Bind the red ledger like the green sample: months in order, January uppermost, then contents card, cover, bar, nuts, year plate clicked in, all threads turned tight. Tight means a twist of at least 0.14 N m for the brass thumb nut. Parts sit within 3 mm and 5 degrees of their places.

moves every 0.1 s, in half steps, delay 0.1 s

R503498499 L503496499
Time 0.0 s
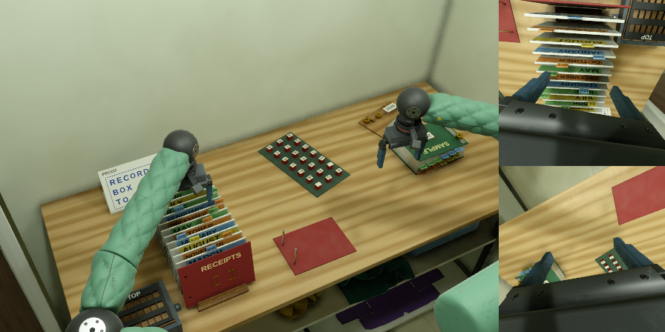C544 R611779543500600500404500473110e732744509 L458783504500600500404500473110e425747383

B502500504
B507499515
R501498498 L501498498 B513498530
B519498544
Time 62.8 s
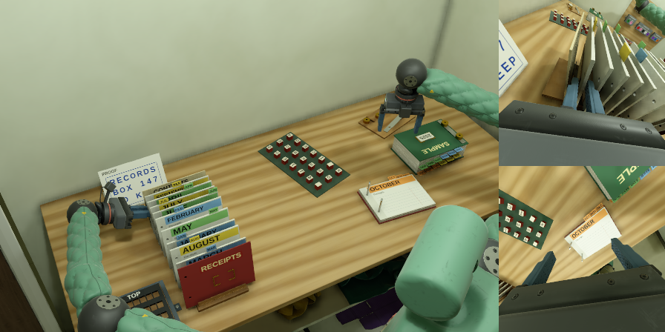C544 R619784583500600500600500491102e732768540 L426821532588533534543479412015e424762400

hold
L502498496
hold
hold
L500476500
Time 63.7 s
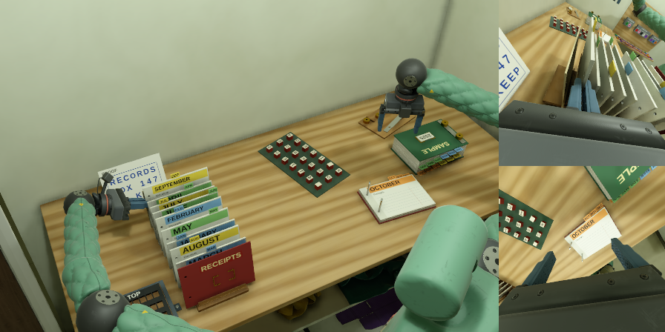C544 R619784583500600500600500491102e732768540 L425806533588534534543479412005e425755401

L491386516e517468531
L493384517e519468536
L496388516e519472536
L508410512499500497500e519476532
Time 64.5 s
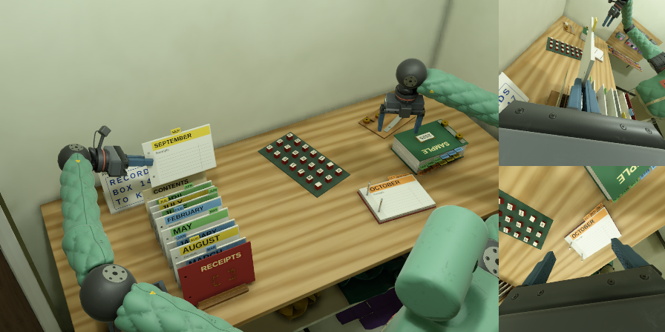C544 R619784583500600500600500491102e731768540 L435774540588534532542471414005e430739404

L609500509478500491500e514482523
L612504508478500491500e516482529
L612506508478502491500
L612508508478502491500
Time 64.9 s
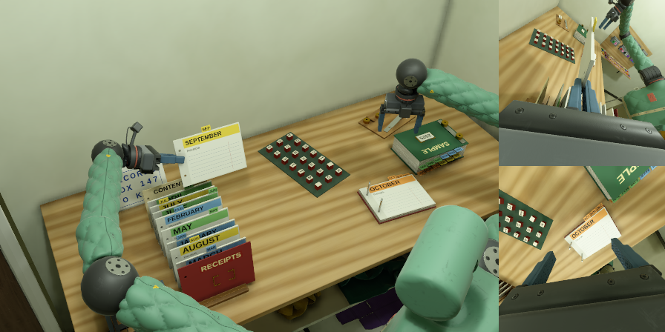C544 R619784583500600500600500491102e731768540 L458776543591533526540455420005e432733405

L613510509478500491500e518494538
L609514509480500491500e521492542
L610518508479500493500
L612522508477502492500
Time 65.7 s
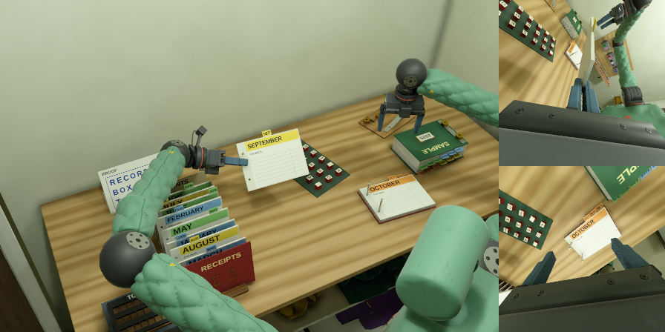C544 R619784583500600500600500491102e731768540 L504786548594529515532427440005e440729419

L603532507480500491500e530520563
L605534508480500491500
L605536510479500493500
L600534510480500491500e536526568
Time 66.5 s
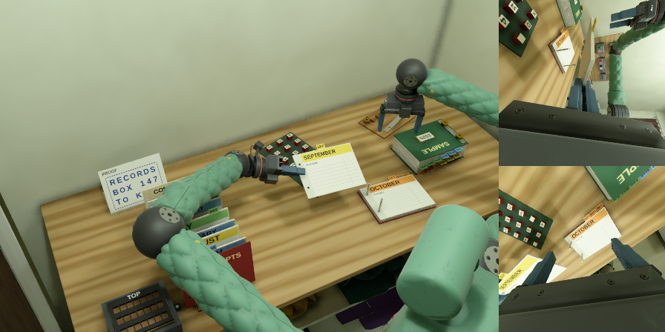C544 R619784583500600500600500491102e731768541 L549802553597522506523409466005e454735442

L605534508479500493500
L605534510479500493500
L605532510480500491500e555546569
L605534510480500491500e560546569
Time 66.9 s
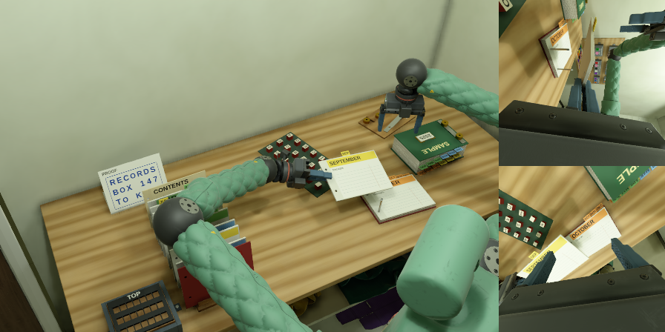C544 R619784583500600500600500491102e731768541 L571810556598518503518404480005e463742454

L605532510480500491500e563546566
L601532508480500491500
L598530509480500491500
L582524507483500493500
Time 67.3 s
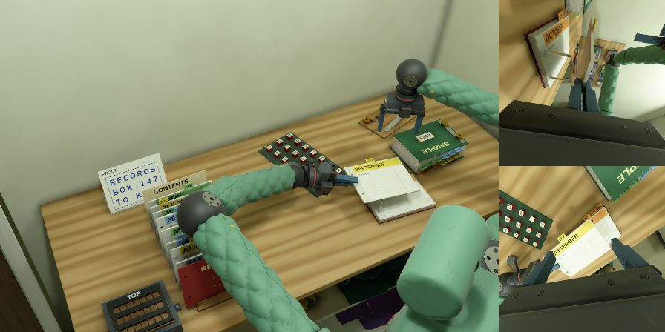C544 R619784583500600500600500491102e731768541 L593817558599513500513401496005e475750465

L563516505487500495500e548538540
L542510503491500496500e538526529
L527504498e526520520
L514502497498500499500e520516515
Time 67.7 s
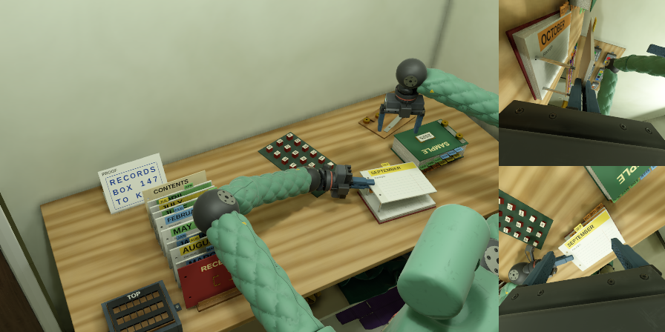C544 R619784583500600500600500491102e731768541 L603821560599510499510401503005e481754470

L509498499499500497500
L503496499
hold
L499496497
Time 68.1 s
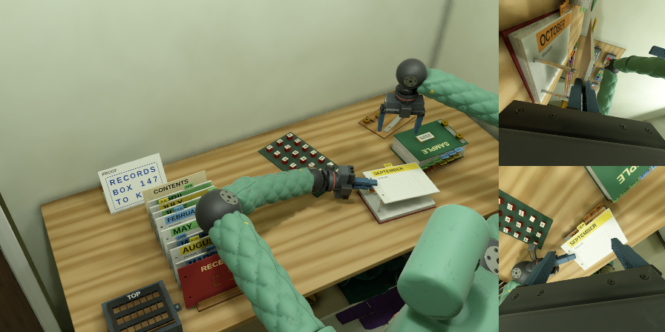C544 R619784583500600500600500491102e731768541 L604821560600509499510401504005e482755471

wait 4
L499508497
L501520498
L503520497
L503514497
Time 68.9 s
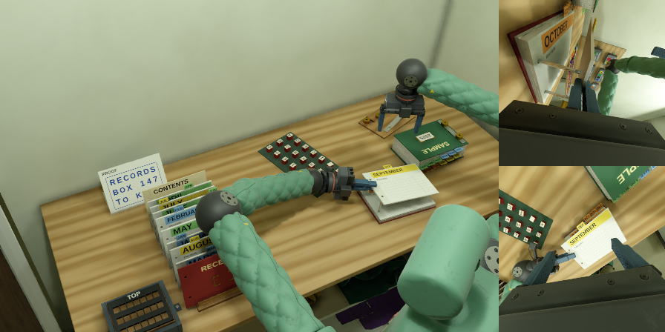C544 R619784583500600500600500491102e731768541 L604824560600509499509401504005e482758472

L501510498
L502510496
hold
hold
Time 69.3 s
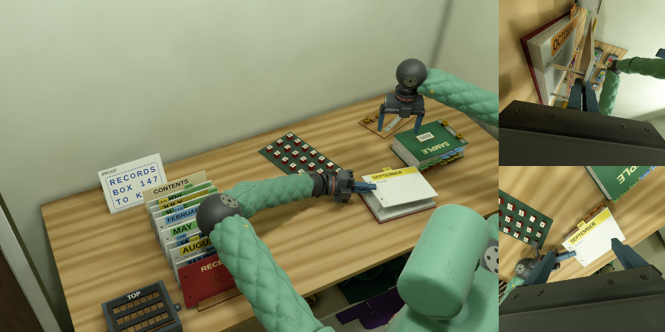C544 R619784583500600500600500491102e731768541 L605827560600509499509401504005e482760472

hold
hold
L499508497499500502500
L499520497498500504500
L499522497498500504500e519512512
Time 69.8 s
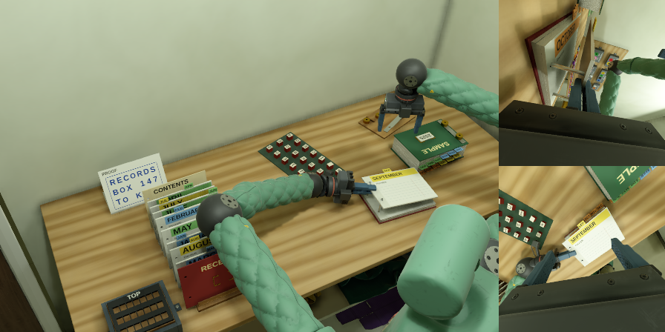C544 R619784583500600500600500491102e731768541 L604829560599511499511401504005e483760472

L500520496498500504530e521508513
L500510496
hold
hold
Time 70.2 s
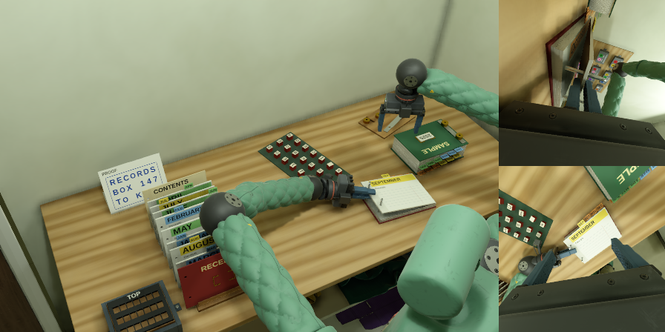C544 R619784583500600500600500491102e731768541 L604833560599513499513401505030e484760473

hold
hold
L478496491
L456494481500500500480
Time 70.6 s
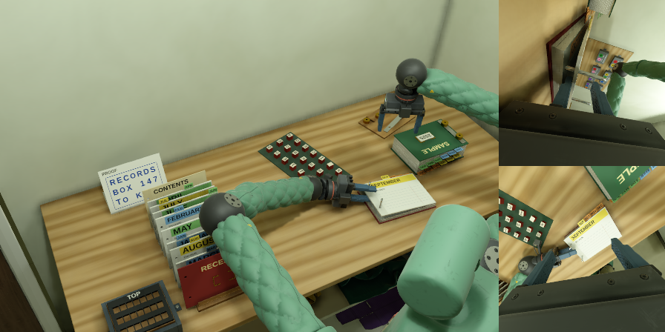C544 R619784583500600500600500491102e731768541 L603833559599513499513401505035e483760472

L442486478502500501500
L444476474504500502500e470484479
L443458471509500504500e465464470
L439444465514500504500e461454464
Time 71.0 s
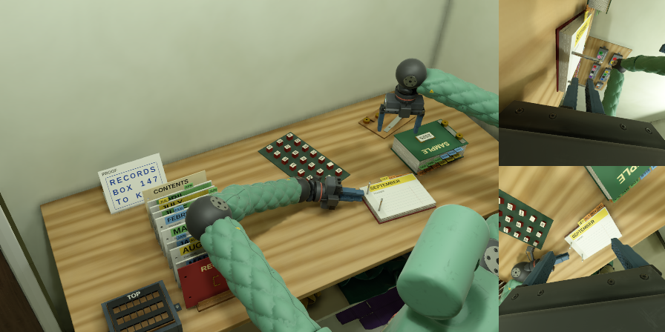C544 R619784583500600500600500491102e731768541 L591828554599514500514401502015e473754465

L430436461517500505500
L421438456519500506500
L414438452521500507500e446452438
L414442452521502507500e452452438
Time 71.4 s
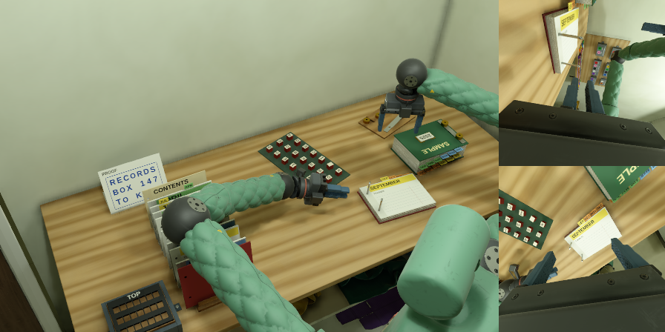C544 R619784583500600500600500491102e731768541 L575816546598518503518402489015e461742452

L414444452521502507500e452456434
L414448452521502507500e453464432
L410450451521502507500e454466428
L408452450521500507500e458466426
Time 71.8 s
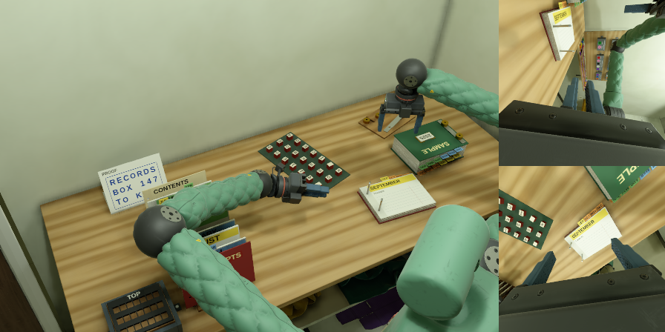C544 R619784583500600500600500491102e731768541 L556805536597523505523406473015e449732435

L408452450521500507500
L410456451521502507500
L406456449523502508500e462482421
L406458449523500508500e466482421
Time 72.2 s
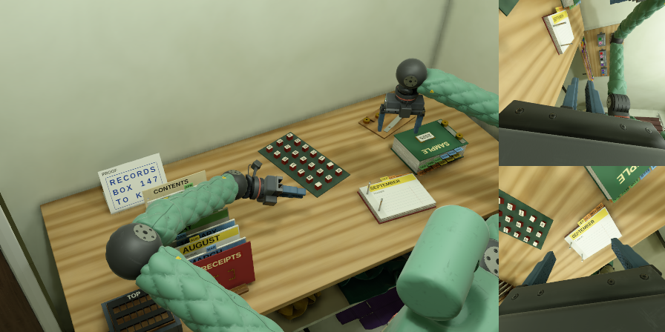C544 R619784583500600500600500491102e731768541 L536796526596527509528413459015e440725416

L405458447523500508500e469486419
L407464447521502507500e470494422
L403466448523502508500e471498420
L406468449523502508500e476500424
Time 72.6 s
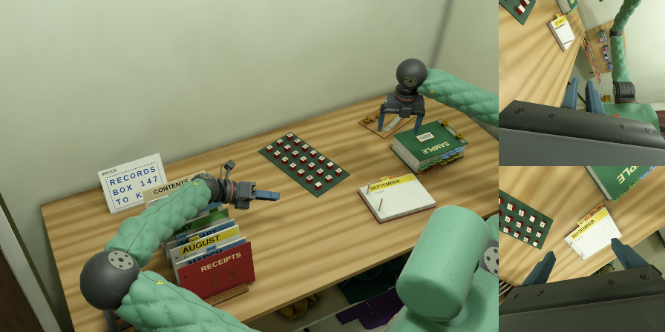C544 R619784583500600500600500491102e731768540 L516789516594530514532423445015e433722395

L405470449523500508500e476506423
L403472448523500508500e477510421
L403474448523500508500e479516426
L401480447525502508500e481520427
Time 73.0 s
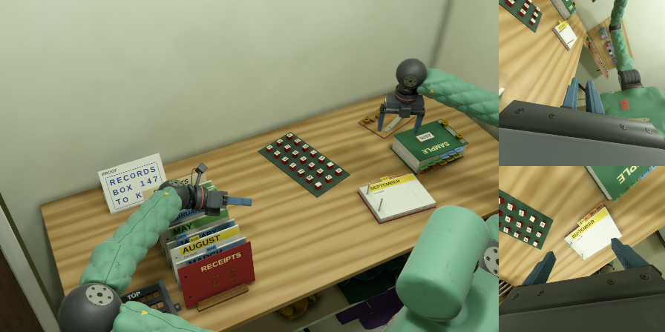C544 R619784583500600500600500491102e731768540 L496783505593532519536435433015e428723376

L401484447525502508500
L403488448523500508500e476554429
L399494446523500508500e477560427
L402504445523500508500e483550438
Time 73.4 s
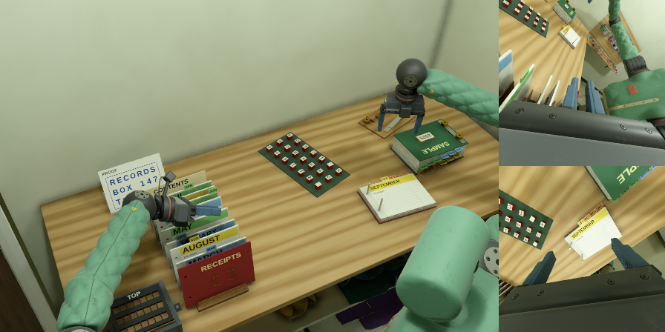C544 R619784583500600500600500491102e731768540 L474781494591534525540450423015e423731357

L403512448525500508500e489540445
L405522449523500508500e491540455
L408538450521502507500e491546459
L414550452521502507500e491548470
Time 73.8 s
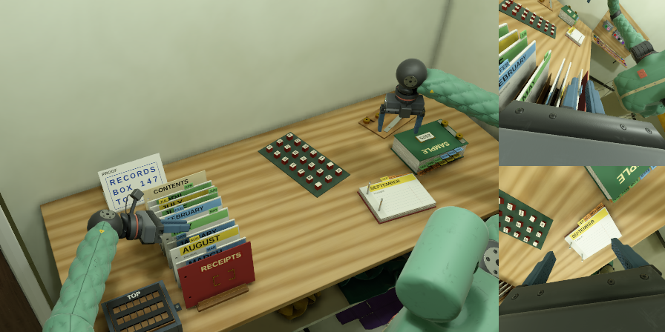C544 R619784583500600500600500491102e731768540 L454786484589534530542466416015e421740344

L424570459519500506500e491550481
L438582467516500504500e491550492
L458594476510500502500e490548509
L472592484506500502500e490542518
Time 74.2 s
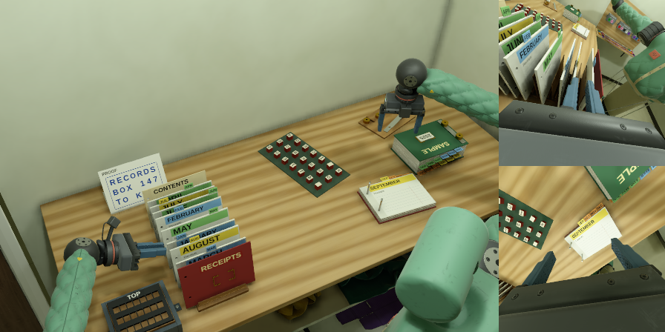C544 R619783583500600500600500491102e731768540 L441803477588533534542477412015e420750340

L485576489504500502500e492536518
L491554492504500502500
L496526494
hold
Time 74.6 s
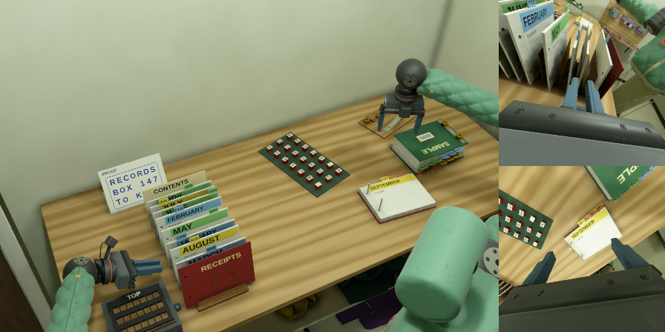C544 R619784583500600500600500491102e731768540 L438816476588533535543479412015e419755340

hold
hold
hold
hold
L519504506
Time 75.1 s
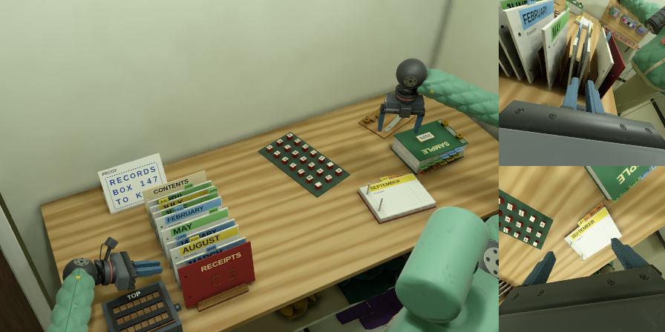C544 R619784583500600500600500491102e731768540 L438816476588533535543479412015e419755340

L538512514
L548516516e496504529
L546514515
L537510511
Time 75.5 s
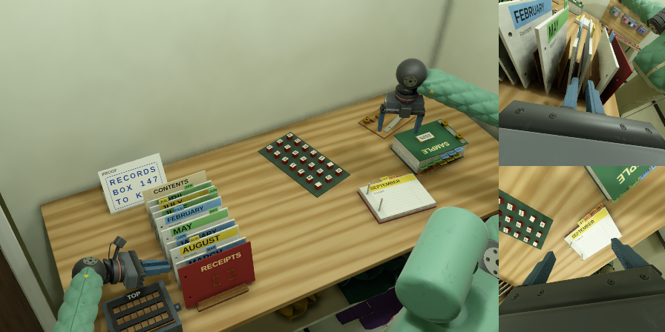C544 R619784583500600500600500491102e731768540 L446819479588533534542479412015e419756343

L523506508
L514504504
L507500499
L503500497
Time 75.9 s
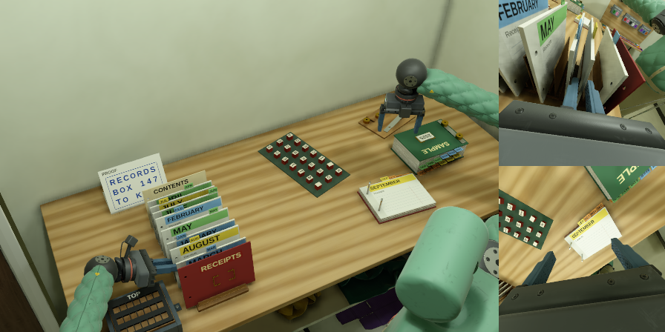C544 R619784583500600500600500491102e731768540 L450821481588533535543479412015e418756344

L501498498
L501498498500500500485
hold
hold
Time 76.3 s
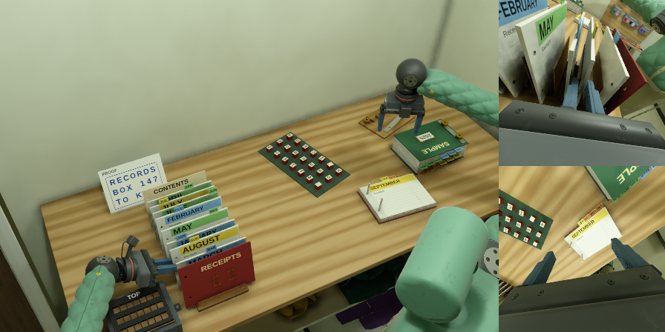C544 R619784583500600500600500491102e731768540 L451821481588533534543479412005e418756344

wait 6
L499500497
hold
hold
L498476499
L497450503e502478512
L496416509e503466512
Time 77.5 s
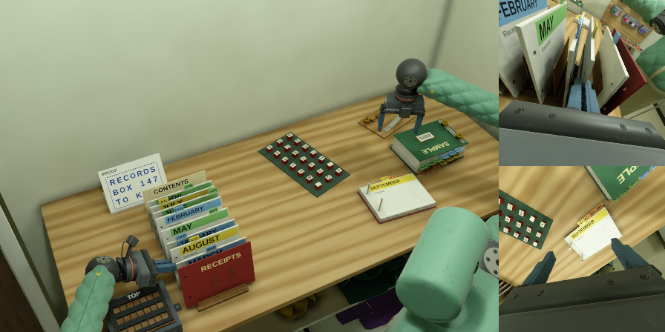C544 R619784583500600500600500491102e731768540 L450818481588533535543479412005e419754344

L495396513e505462509
L492384514e506462511
L491384516e506460516
L491386516e506462516
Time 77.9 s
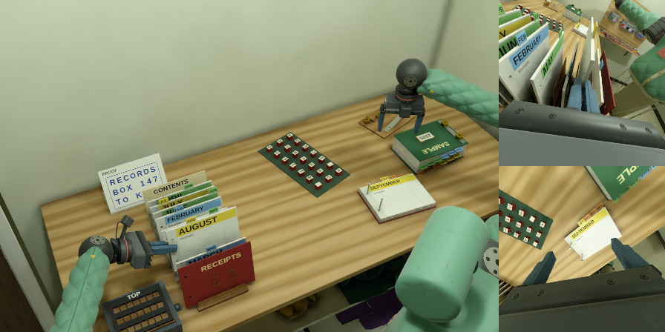C544 R619784583500600500600500491102e731768540 L449797484588534534543479412005e420745344

L496390516e506464522
L508412517497500497500e506468527
L527432523493500495500
L557464529487500495500
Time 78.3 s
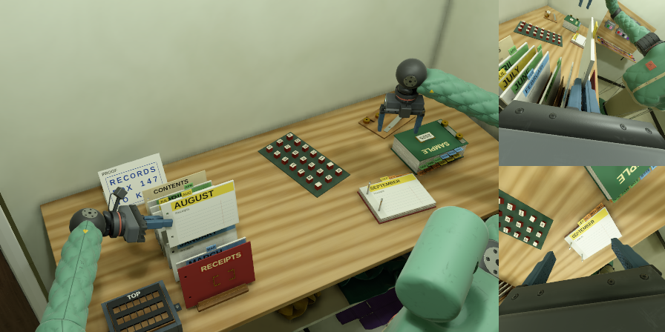C544 R619784583500600500600500491102e731768540 L449777489588534534543477412005e422737347

L582488537482502492500e503478560
L598500541478500491500e504476571
L603504544476500490500e507476577
L604506542477500492500e508482579
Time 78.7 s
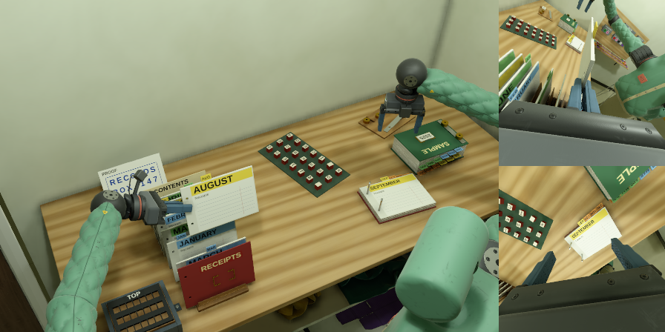C544 R619784583500600500600500491102e731768540 L467775497590534529541463417005e423731358

L600510540477500492500e510484583
L600512540478500491500e513486588
L599514542476500490500e514490591
L601518543476500490500e516492596
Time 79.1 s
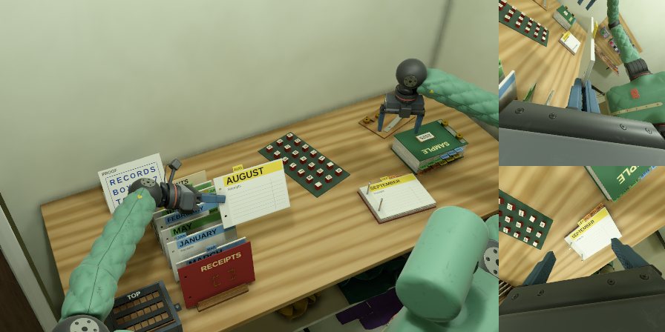C544 R619784583500600500600500491102e731768540 L488777507592533523538447424005e426727374

L601522543478500491500e518500597
L600524540478500491500e521502598
L598524540478500491500e524506597
L598526541477500492500e527510601
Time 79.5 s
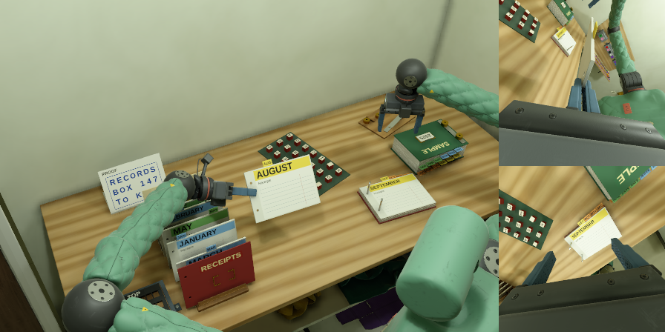C544 R619784583500600500600500491102e731768540 L510783517594530517534432435005e431725392

L598530541477500492500e529518601
L598534541478500491500e532524605
L598534541478500491500e536526604
L598536541478500491500e539530603
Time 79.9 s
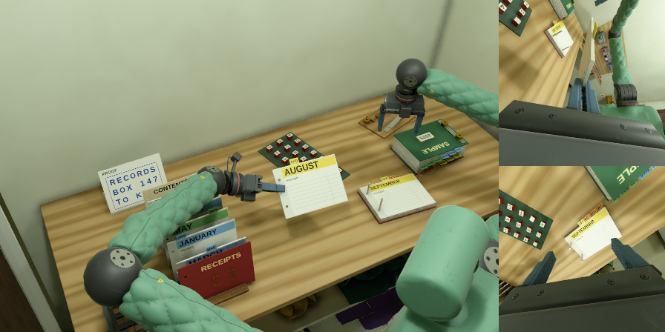C544 R619784583500600500600500491102e731768540 L530790526595527512529420448005e437728412

L598536540478500491500e543534603
L596538541478500491500e545538599
L594538540480500491500e548542597
L592536539480500491500
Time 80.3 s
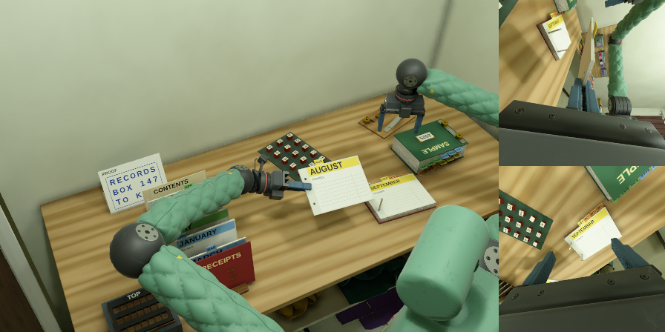C544 R619784583500600500600500491102e731768541 L551799535597523507524411462005e446733431

L592536539479500493500
L596540541477500492500e560550593
L598540541478500491500e566550591
L594538540478500491500e566554585
